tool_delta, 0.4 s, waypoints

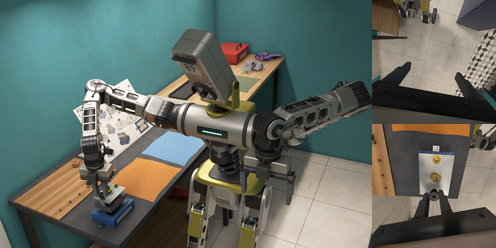R -368 837 1056, 0 100 0, 98 0 -20, 23. L 171 635 763, 0 100 0, 89 0 -46, 110. Base. Camera 970, -3 47 88, 100 7 0

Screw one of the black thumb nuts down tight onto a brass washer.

R500500502500500500492 L500500500
